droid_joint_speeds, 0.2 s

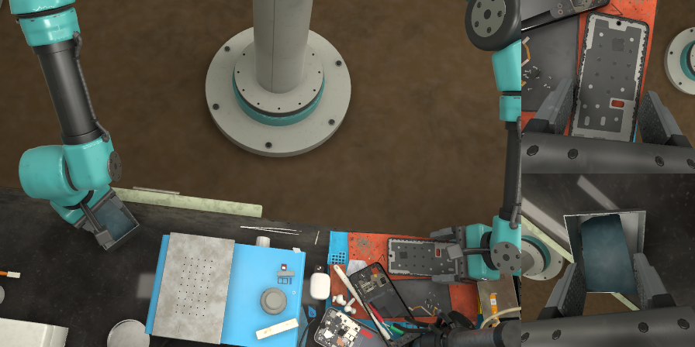R joints 10 48 87 -16 39 135, 695 -370 818, 9 16 -98, 73 -69 -4, 56. L joints 10 67 49 18 70 69, 778 293 789, -3 -60 -80, -100 6 -1, 74. Camera 969 -54 1838, -33 -1 -94, 0 100 0

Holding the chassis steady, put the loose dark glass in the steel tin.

[0.01, 0.02, 0.00, -0.01, -0.02, 0.00, 0.28, 0.00, 0.00, 0.00, 0.00, 0.00, 0.00, 0.24]
